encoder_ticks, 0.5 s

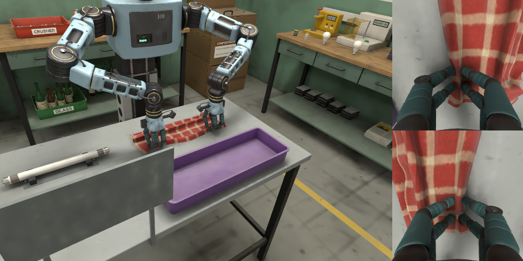R joints 74 42 -102 105 72 -72 67, 419 -142 15, 0 0 -100, 100 0 0, 11, tips 19 -12 131, 19 15 131, -19 11 131, -19 -13 131. L joints 78 39 -107 103 75 -69 68, 427 137 15, 0 0 -100, -100 0 0, 8, tips 18 13 131, 19 -12 131, -19 -12 131, -19 14 130. Torso joints 719. Base. Camera 1205 -506 673, -67 48 -56, 54 84 6
2887,2522,891,3242,2863,1233,2815,11,19,-12,131,19,15,131,-19,11,131,-19,-13,131,2937,2493,836,3216,2898,1266,2819,8,18,13,131,19,-12,131,-19,-12,131,-19,14,130,719,0,0,2048

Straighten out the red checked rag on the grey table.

2883,2524,888,3249,2858,1232,2821,0,19,-4,131,19,5,131,-19,3,131,-19,-6,131,2935,2496,834,3228,2891,1265,2829,0,18,4,131,19,-3,131,-19,-3,131,-19,7,131,718,0,0,2048
